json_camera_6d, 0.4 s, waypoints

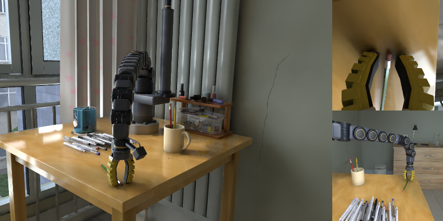R -125 188 771, -4 98 18, -85 6 -53, 22. Camera 347, 4 -98 -18
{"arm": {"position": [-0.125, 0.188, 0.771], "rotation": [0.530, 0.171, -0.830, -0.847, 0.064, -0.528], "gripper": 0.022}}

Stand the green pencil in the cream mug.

{"arm": {"position": [-0.126, 0.198, 0.776], "rotation": [0.530, 0.174, -0.830, -0.847, 0.067, -0.527], "gripper": 0.019}}
